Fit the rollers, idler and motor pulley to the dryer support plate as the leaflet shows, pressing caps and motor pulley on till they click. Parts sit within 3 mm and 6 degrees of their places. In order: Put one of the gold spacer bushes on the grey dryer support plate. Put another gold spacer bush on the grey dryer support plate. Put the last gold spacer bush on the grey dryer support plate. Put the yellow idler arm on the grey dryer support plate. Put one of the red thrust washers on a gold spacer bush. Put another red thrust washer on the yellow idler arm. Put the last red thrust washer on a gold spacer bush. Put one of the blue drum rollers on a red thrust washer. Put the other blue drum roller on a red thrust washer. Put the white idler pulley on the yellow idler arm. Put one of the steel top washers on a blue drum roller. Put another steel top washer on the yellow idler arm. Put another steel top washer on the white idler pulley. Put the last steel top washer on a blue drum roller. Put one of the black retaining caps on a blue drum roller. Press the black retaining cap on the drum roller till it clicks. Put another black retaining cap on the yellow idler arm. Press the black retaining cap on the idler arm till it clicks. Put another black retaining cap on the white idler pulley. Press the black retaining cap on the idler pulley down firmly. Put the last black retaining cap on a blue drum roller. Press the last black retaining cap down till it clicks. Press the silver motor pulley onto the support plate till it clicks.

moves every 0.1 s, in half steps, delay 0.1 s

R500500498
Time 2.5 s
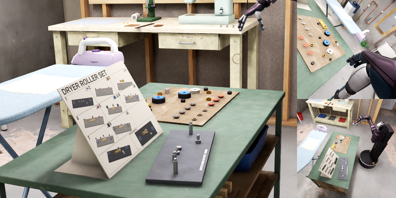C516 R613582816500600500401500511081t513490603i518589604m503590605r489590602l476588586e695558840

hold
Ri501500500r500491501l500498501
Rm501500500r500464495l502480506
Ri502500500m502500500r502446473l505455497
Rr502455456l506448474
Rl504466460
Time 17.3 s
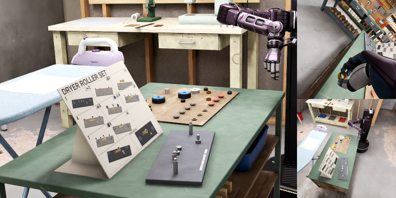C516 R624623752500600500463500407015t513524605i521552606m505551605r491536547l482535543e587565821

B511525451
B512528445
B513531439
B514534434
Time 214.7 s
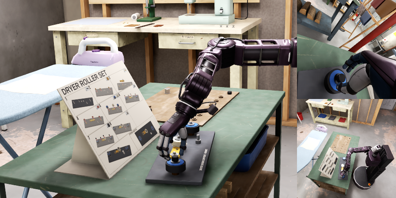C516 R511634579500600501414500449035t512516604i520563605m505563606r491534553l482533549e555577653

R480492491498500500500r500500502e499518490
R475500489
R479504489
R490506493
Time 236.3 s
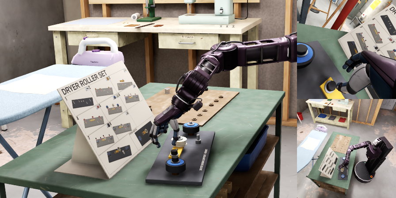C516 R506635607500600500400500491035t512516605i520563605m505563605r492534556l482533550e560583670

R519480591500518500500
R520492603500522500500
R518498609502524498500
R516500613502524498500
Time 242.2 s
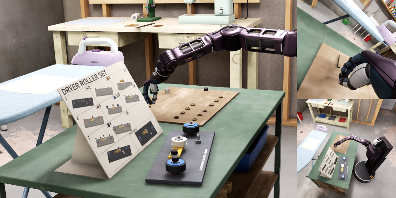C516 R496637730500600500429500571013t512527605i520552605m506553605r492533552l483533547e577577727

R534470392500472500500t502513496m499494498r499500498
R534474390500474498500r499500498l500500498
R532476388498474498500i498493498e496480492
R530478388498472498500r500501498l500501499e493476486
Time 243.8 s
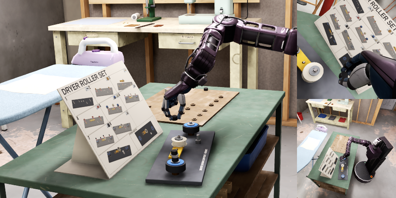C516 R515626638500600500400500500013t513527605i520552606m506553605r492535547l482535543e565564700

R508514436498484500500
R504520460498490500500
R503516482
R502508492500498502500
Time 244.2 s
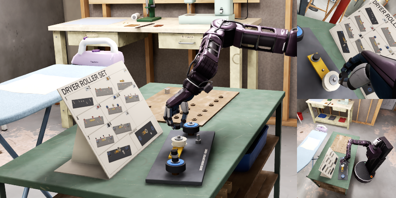C516 R516630626501600500400501491013t513527605i520552606m506553605r492535547l482535543e562567691

hold
hold
hold
hold
R504508500494500502500
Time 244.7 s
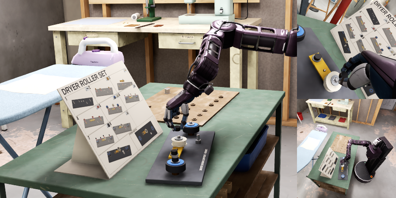C516 R516630626500600500401500490013t513527605i520552606m506553605r492535547l482535543e562568690

R508518500490500503500
R508520500488500503500
R506514498490500503500
R504510498
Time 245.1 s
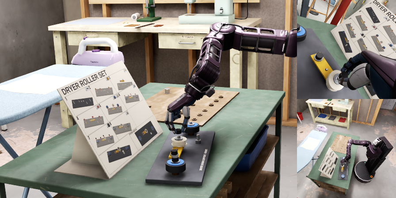C516 R517633626498600494401498490013t513527605i520552606m506553605r492535547l482535543e562571693

R502512498
R502512500
R502510498e500502500
R502506498e500496498
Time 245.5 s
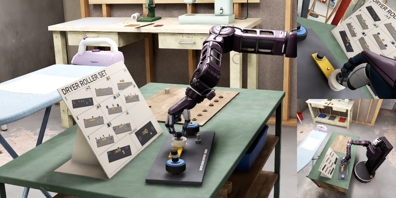C516 R517635626497600492401497490013t513527605i520552606m506553605r492535547l482535543e562573694

hold
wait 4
R502502500
hold
hold
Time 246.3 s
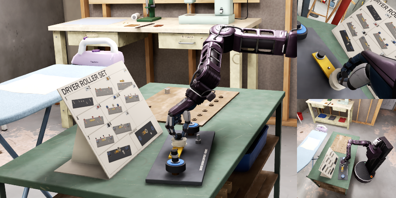C516 R517637626497600492401497490012t513527605i520552606m506553605r492535547l482535543e562572693

Rt501510497i499493498m499496499
Rt501511496i499492497m499495498
Rt501513496
Rt500506498i499496498m500497499
Rt500500501i500501500m501500500
Rt500498500i500503500m501503500
Rt500496500i500504500m500505500
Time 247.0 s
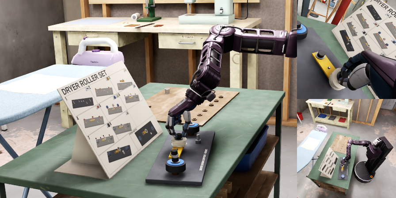C516 R517637626497600492401497490013t512527605i520553605m505553605r492535547l482535543e562572694

Rt500489499i500511500m500511500r500500501l500500501
Ri499510500r500499504l501498502
Ri499506500m500505500r500499503l500498504
Rt500497500r500499505l500499503
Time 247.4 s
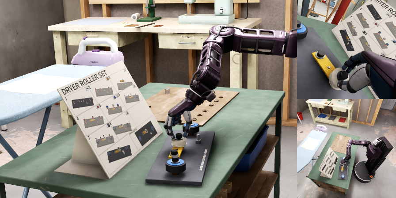C516 R517637626498600492401497490031t512518604i520562606m505562605r492535549l482534544e562573694

Ri500499500l500500502
Rr500499504l500501503
R502490498504500498500t500501500r500500502
R500476496514500497500r500500502
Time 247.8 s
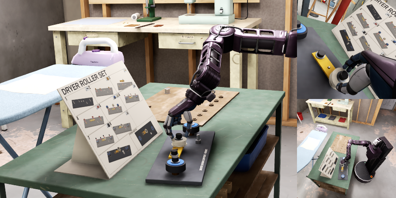C516 R517637626498600492401497490035t512515604i520563606m505563605r492534553l482533547e562573694

R494472496516500495500l501499502
R484482495
R474492499
R470498498
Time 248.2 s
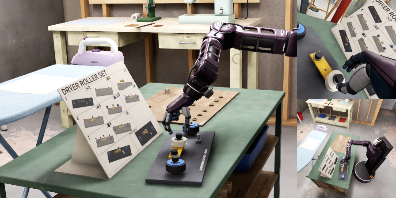C516 R516633626500600500400500490034t512516604i520563606m505563605r492534555l482533550e561569690

R476502499
R488506497
R498508498
R502508498
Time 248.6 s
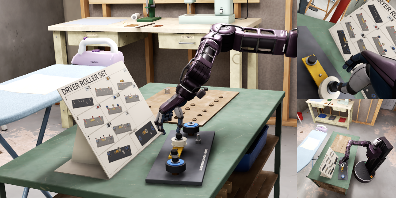C516 R511633626501600500400501490034t512516604i520563606m505563605r492534556l483533550e561571688

R502510500
R502514498
R502516498
hold
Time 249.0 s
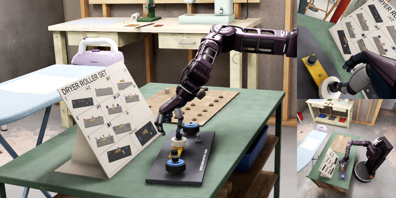C516 R511634626500600499400500490034t512516604i520563606m505563605r492534556l483533550e561571688

R502516500t501499501
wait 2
R500504500
R500492502t501498501
R499478510502502502500e504482508
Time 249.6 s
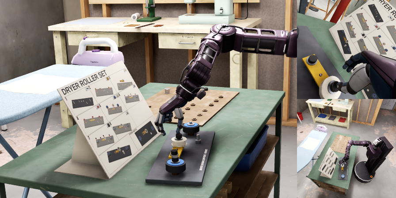C516 R511634626501600500400501490033t513517604i520563606m505563605r492534556l483533550e561571688

R501464524500506502500e507470518
R499464552500514502500t500501500
R498474578500520500500
R494486600500526500500
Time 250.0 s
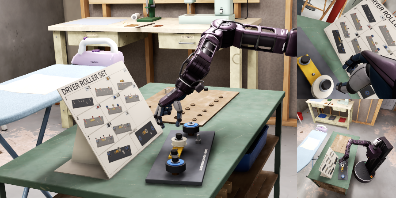C516 R510628631500600500400500495035t513515605i520563606m505563605r492534556l483533550e562567692

R496494610502528500500
R498498612502528500500e526494570
R498498612500528500500e528494566
R500498612500528500500e532498566
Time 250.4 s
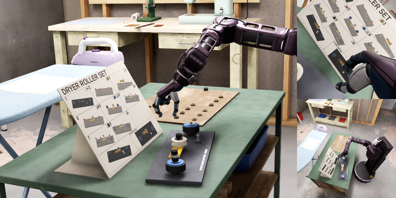C516 R509627654500600500401500514034t513516605i520563606m505563605r492534556l483533550e567566707

R500500612502528500500e533506562
R502502612502528500500e535504558
R504504612500528500500
R506504611500528500500
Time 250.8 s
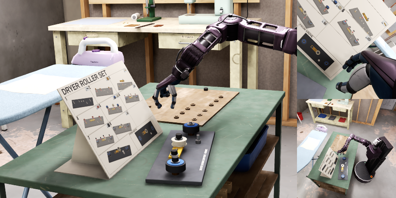C516 R509627678500600500406500534034t513516605i520563606m505563605r492534556l483533550e574566721

R508504613502530500500
R508506613502530500500
R510508611500528500500e540508542
R514508611500528500500e538508538
